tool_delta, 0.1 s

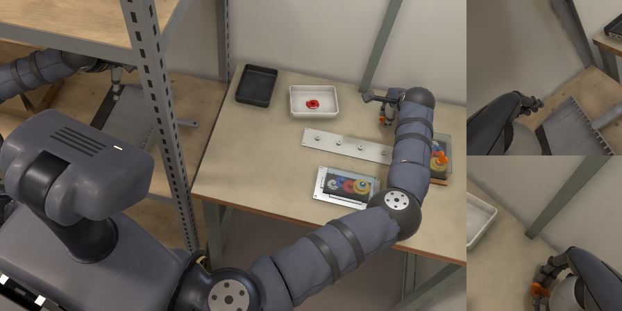R 411 956 715, 0 100 0, 22 0 97, 18, tips 15 30 125, 24 63 125, 7 63 125, -10 40 66, -21 39 60. L -289 882 784, 0 100 0, -28 0 -96, 96, tips 15 12 123, 21 -106 124, 4 -106 125, -13 -107 122, -28 -104 102. Camera 982, 0 85 53, 100 0 0

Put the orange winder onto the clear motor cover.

R500500500500500500494t500505500i500495500m500496500r500500500l500500500 L500500500
